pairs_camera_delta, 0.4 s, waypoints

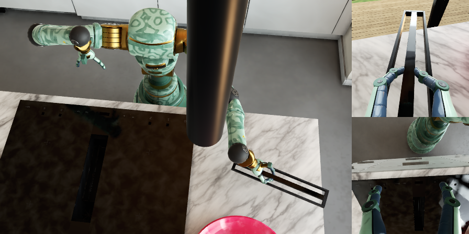R -312 -187 1469, 2 46 89, 99 9 -7, 83, tips 0 -50 96, 0 49 97. L 330 207 1375, 74 51 43, -37 85 -37, 9, tips 0 9 94, 0 -11 96. Camera 1397, -2 -46 -89

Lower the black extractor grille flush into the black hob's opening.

R: position x=+0 y=+0 z=+0 | L: position x=+0 y=+0 z=+0 rotation rx=+0.0 ry=+0.1 rz=-0.1 grip=-9 thumb thumb_x=+0 thumb_y=-30 thumb_z=-27 index index_x=+0 index_y=+39 index_z=-50
